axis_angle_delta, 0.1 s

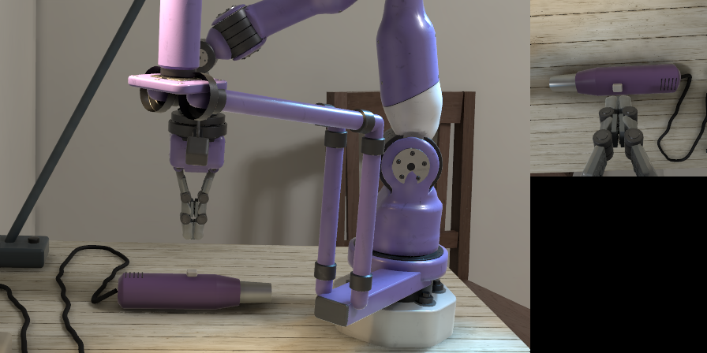R 203 146 107, 0 0 -100, 70 71 0, 0. Camera -487 921 407, 59 -78 -22, -79 -61 6

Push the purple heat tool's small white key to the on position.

position: 0.3 -0.3 -1.1
